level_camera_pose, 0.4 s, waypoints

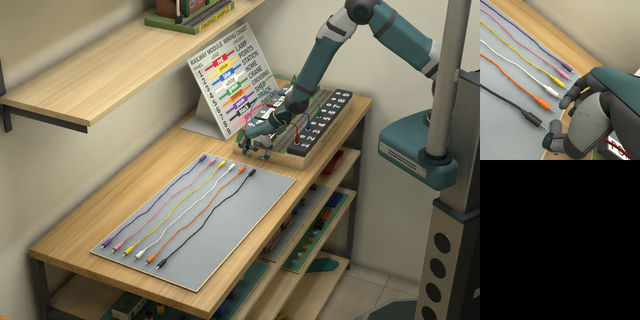R 51 1228 2024, -6 99 -13, -90 0 44, 11, tips 17 29 106, 18 65 108, 6 43 74. Base. Camera 2102, 0 52 85, 100 0 0
R513807756494599487410500544011t500500500i500500500m500500500 B500500500

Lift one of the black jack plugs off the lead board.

R513808755494599487410500543011t500499500m500501500
